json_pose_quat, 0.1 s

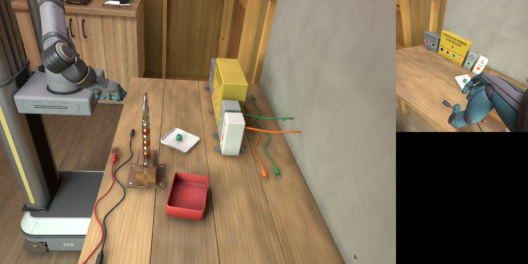R 301 -293 156, 0 39 -92, 100 0 0, 17, tips 14 18 90, 14 59 92, 5 36 62. Base. Camera 487 -1123 644, 9 81 -58, 100 -6 8
{"arm": {"position": [0.301, -0.293, 0.156], "rotation": [0.144, -0.693, -0.692, -0.140], "gripper": 0.017, "thumb": [0.014, 0.018, 0.090], "index": [0.014, 0.059, 0.092], "middle": [0.005, 0.036, 0.062]}, "base": [0.000, 0.000, 0.000]}

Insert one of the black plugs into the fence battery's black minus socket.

{"arm": {"position": [0.328, -0.286, 0.083], "rotation": [0.191, -0.681, -0.681, -0.189], "gripper": 0.016, "thumb": [0.014, 0.021, 0.090], "index": [0.014, 0.059, 0.091]}}
